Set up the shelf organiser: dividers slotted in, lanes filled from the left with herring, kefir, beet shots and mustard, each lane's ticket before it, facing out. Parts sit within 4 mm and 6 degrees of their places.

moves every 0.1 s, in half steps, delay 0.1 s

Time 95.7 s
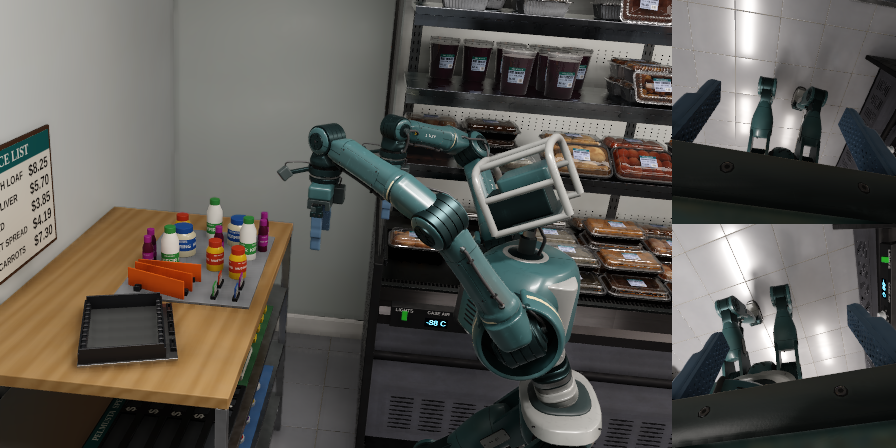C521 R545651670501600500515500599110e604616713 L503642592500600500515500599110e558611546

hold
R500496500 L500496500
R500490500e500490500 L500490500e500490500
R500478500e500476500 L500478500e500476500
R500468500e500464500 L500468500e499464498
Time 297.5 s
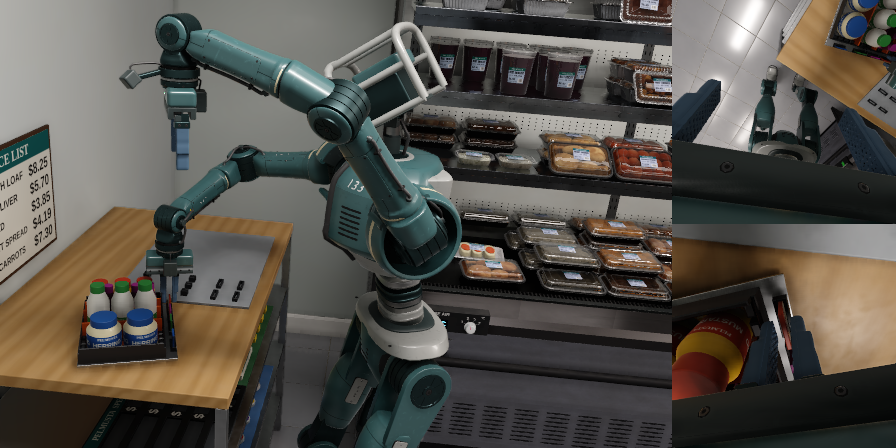C521 R413709636499600502596501528014e450633697 L438590544500600500472500596110e507559526

hold
hold
hold
hold
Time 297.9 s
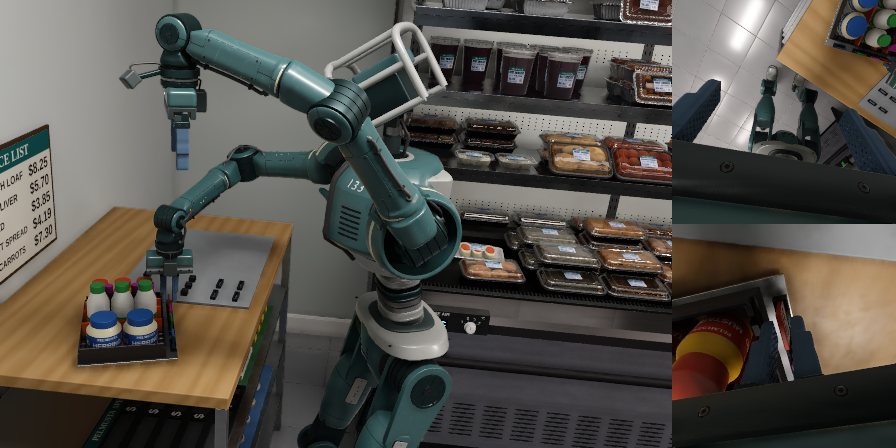C521 R413709636499600501596501528014e450633697 L438590544500600500472500596110e507559526

hold
hold
R502476499
R504450494500500500540
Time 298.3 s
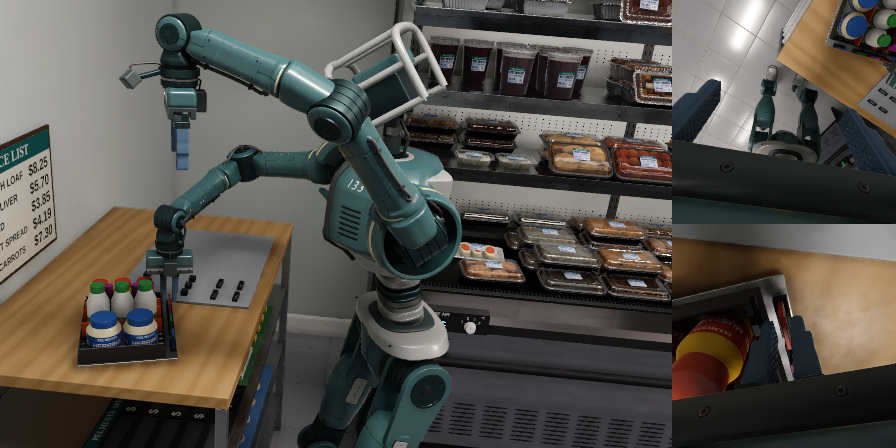C521 R413709636499600502596500528014e450633697 L438590544500600500472500596110e507559526

R508420486500500500540
R514404475499500498540
R523400459497500497540
R534410442495500498540
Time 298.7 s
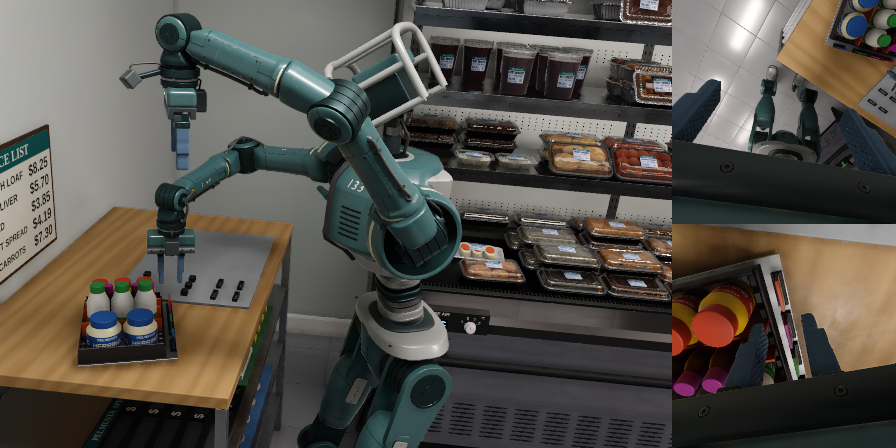C521 R415692632499600501596500527037e450628698 L438590544500600500472500596110e507559526

R543422428492500496540
R547432420492500496539
R548438418492500495500
R549442420492500495500
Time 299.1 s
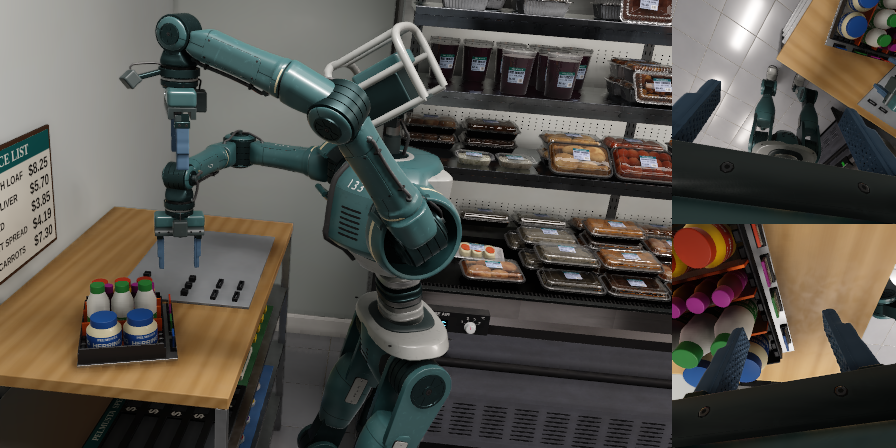C521 R423676617501600496596500527073e447622692 L438590544500600500472500596110e507559526

R542450429492500496500e484476457
R533460445
R518478470
R507492489
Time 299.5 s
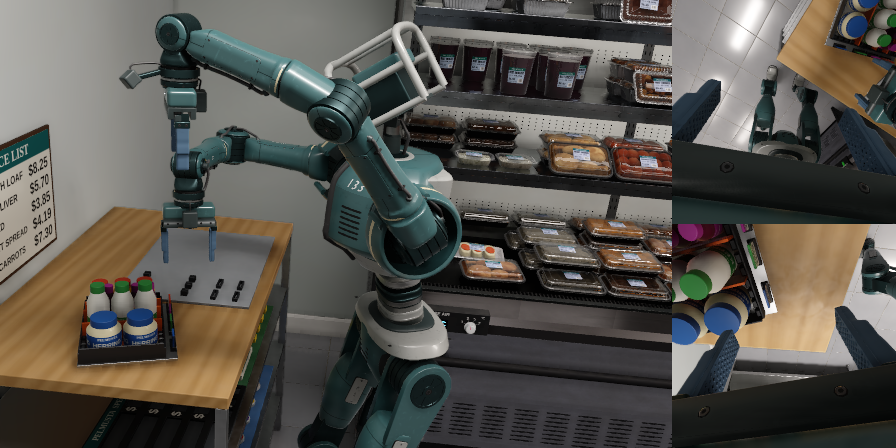C521 R431666604503600492596499527090e443618683 L438590544500600500472500596110e507559526

hold
hold
hold
hold
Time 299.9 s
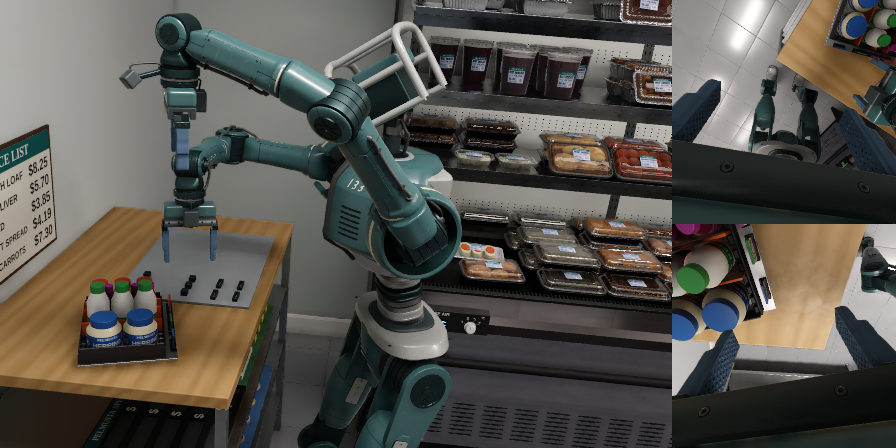C521 R431666603503600492596499527090e443617682 L438590544500600500472500596110e507559526

hold
hold
hold
hold
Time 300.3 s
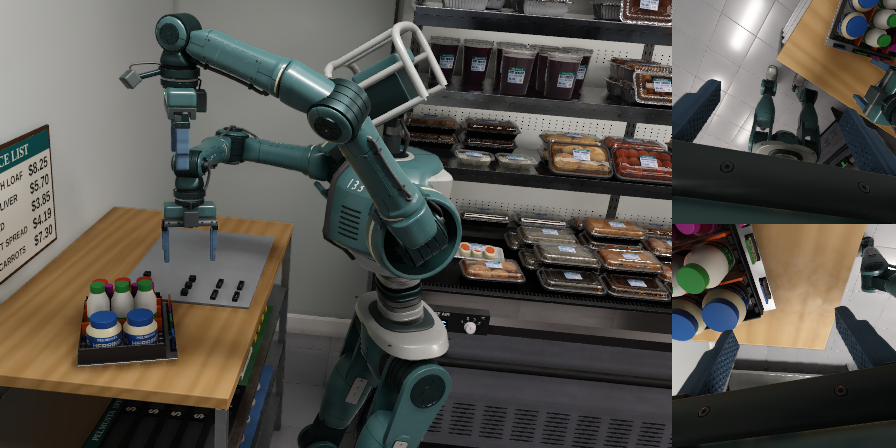C521 R431666603503600491596499527090e443617682 L438590544500600500472500596110e507559526

hold
hold
hold
hold
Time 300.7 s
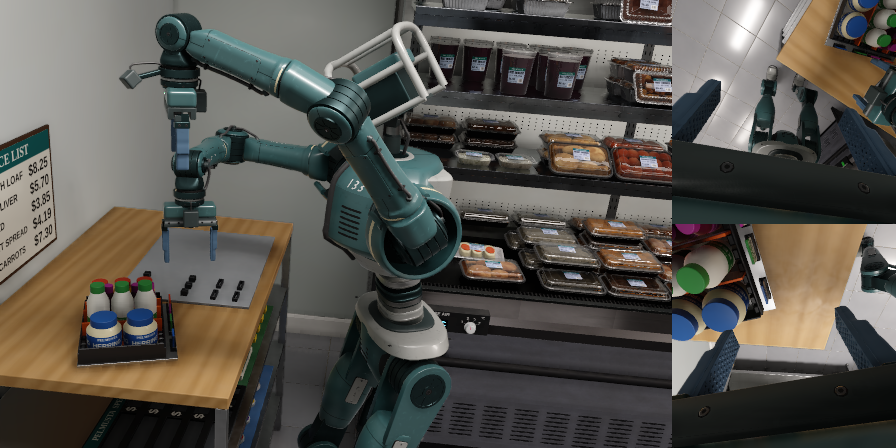C521 R431666603503600492596499527090e443617682 L438590544500600500472500596110e507559526

done
